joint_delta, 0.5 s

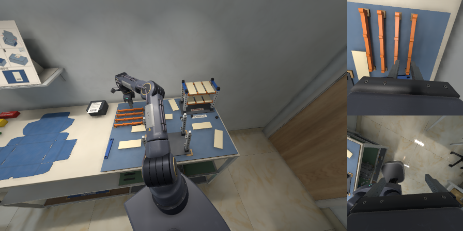R joints 11 3 18 82 -21 97 4, 389 -295 397, 0 0 -100, 0 -100 0, 110. L joints 56 53 -67 47 51 80 51, 157 788 101, -2 0 -100, 49 87 -1, 30. Torso joints 575. Base. Head 53 49. Camera 19 65 726, 40 52 -75, 80 -61 0

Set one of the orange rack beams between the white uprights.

R500500500500499500500500 L565542530407524512523500 B500500500 E499500
